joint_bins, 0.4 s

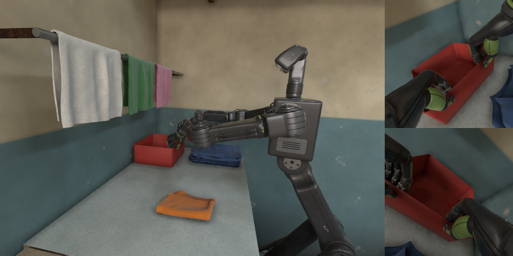R joints 70 36 -70 70 58 -54 25, 668 -210 110, 4 5 -100, 98 19 5, 0, tips 15 38 124, 21 51 125, 4 52 125, -13 51 122, -28 52 109. L joints 75 11 -85 68 46 -47 63, 639 -65 110, 7 -30 -95, -98 18 -13, 0, tips 16 -39 124, 22 -55 126, 5 -50 125, -13 -47 122, -28 -49 109. Torso joints 463. Base. Camera 106 967 487, 37 -90 -21, -92 -39 4

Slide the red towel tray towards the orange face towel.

128 117 124 139 112 120 153 0 128 128 128 128 128 128 128 128 128 128 128 128 128 128 128 128 154 126 153 131 130 128 0 128 128 128 128 128 128 128 128 128 128 128 128 128 128 128 129 128 128 128
